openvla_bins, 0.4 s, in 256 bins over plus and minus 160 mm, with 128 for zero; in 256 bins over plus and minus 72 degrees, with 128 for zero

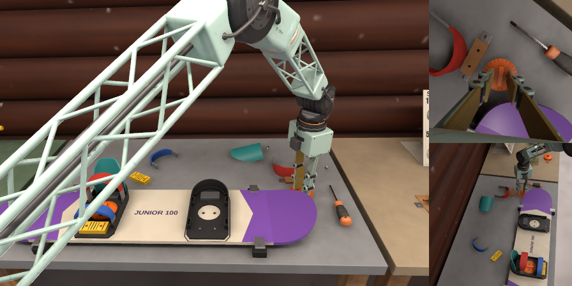R 307 152 1058, 3 86 51, 37 46 -80, 32. Camera 717, -3 -86 -51

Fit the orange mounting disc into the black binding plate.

128 129 128 129 128 128 0
